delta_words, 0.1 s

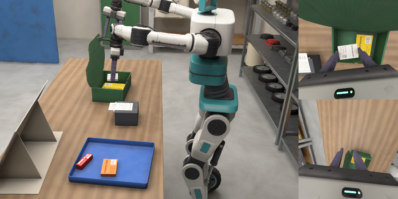R -234 604 2042, -25 97 -7, 96 24 -12, 40. L -188 736 1751, -12 99 -1, -8 0 100, 78. Base. Camera 868, 1 45 89, 100 -2 0

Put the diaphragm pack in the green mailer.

R right 0 tipaway 0 L left 1 down 2 away 50 cw 6 tipleft 1 close 6 B500500500
